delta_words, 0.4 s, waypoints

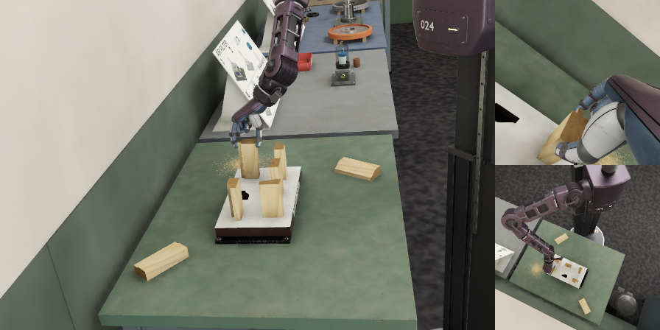R -74 584 1329, -5 99 -13, -99 -3 15, 27, tips 13 12 105, 13 65 105, 5 38 53, -9 36 47, -18 35 43. Base. Camera 1565, -5 44 90, 99 12 0

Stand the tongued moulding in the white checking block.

R left 2 down 7 away 7 tipnear 2 tipright 1 close 15t501520497i502481496m500500500r500500500l500500500 B500500500
